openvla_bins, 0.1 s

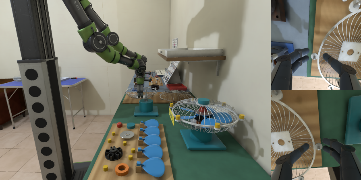R 39 38 1204, 3 97 26, -8 26 -96, 35, tips 0 -27 146, 12 26 146, -12 26 146. L 60 -33 1455, 3 97 25, -7 26 -96, 35, tips 0 27 146, 12 -25 147, -12 -25 147. Base. Camera 407, -3 -97 -25

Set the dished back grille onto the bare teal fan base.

128 128 128 128 128 128 72 128 128 128 128 128 128 128 128 128 128 128 128 128 128 128 73 128 128 128 128 128 128 128 128 128 128 128 128
